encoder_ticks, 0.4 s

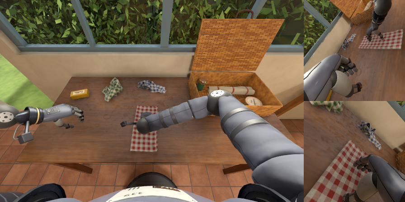R joints 69 6 -116 93 27 -76 113, 460 44 26, 0 0 -100, 100 -3 0, 80, tips 15 -1 124, 21 94 126, 4 94 126, -12 95 122, -28 96 106. L joints 91 101 -111 124 102 -36 -36, 377 355 203, 6 -5 -100, -70 71 -8, 30, tips 15 -25 124, 21 -70 125, 4 -70 125, -13 -70 122, -28 -72 109. Torso joints 788. Base. Head 0 52. Camera 125 0 692, 62 0 -79, 0 -100 0
2831,2120,724,3111,2355,1184,3334,80,15,-1,124,21,94,126,4,94,126,-12,95,122,-28,96,106,3082,3203,788,3454,3213,1637,1636,30,15,-25,124,21,-70,125,4,-70,125,-13,-70,122,-28,-72,109,788,0,0,2048,2049,2639

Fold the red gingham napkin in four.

2809,2118,726,3090,2337,1194,3330,80,15,-1,124,21,95,125,4,94,126,-12,95,122,-28,96,106,3082,3202,789,3453,3213,1636,1636,30,15,-25,124,21,-70,126,4,-69,126,-12,-69,122,-28,-72,109,787,0,0,2048,2049,2639
